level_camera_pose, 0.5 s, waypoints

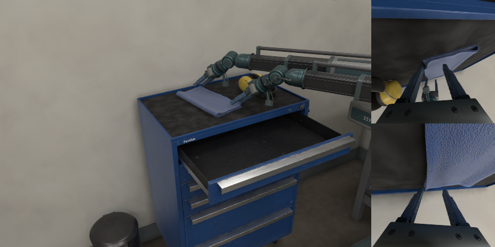R 38 576 1508, -60 65 48, -75 -23 -62, 50. L 196 575 1266, -59 65 48, -75 -23 -62, 50. Camera 1568, -3 47 88, 100 6 0
R509644627440565548425477438050 L549644566441565548425477438050

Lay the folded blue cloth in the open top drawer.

R510645628452566557419491442050 L549645568451566557419491441050
